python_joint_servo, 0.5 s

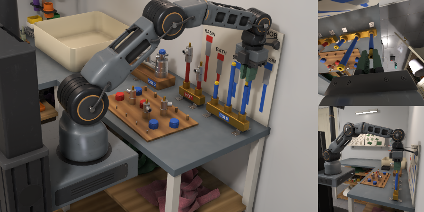R joints 9 45 60 1 75 -9, 634 -84 973, 0 1 -100, 1 -100 -1, 13. Torso joints 450. Base. Camera -546 -1057 1667, 56 67 -48, 79 -62 5
arm.servo_j([0.149, 0.779, 1.049, 0.013, 1.311, -0.159])
arm.gripper.move(0.013)
torso.move(0.450)
base.move(0.000, 0.000, 0.000)

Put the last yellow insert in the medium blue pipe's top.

arm.servo_j([0.149, 0.785, 1.069, 0.013, 1.285, -0.159])
arm.gripper.move(0.008)
